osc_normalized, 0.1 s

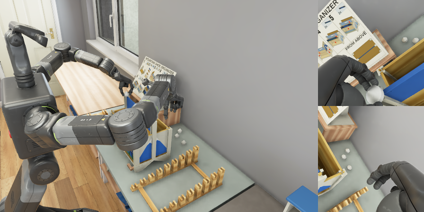R 534 -223 1182, 0 0 -100, 87 50 0, 60, tips 15 9 124, 24 84 125, 6 84 125, -10 40 66, -22 39 59. L 508 211 1103, 3 2 -100, -100 1 -3, 25, tips 15 -26 125, 24 -66 126, 6 -66 125, -10 -42 57, -22 -42 52. Base. Camera -2 -944 1719, 48 73 -49, 85 -53 4

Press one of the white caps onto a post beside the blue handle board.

[0.000, 0.000, 0.000, 0.000, 0.000, 0.000, -0.25, 0.000, 0.000, 0.000, 0.000, 0.000, 0.000, 0.000, 0.000, 0.000, 0.000, 0.000, 0.000, 0.000, 0.000, 0.000, -0.002, -0.001, -0.010, 0.000, 0.000, 0.000, 0.81, 0.009, -0.075, -0.031, -0.005, 0.037, -0.014, -0.003, 0.037, -0.016, 0.000, 0.002, 0.007, 0.000, 0.000, 0.000, 0.000, 0.000, 0.000]
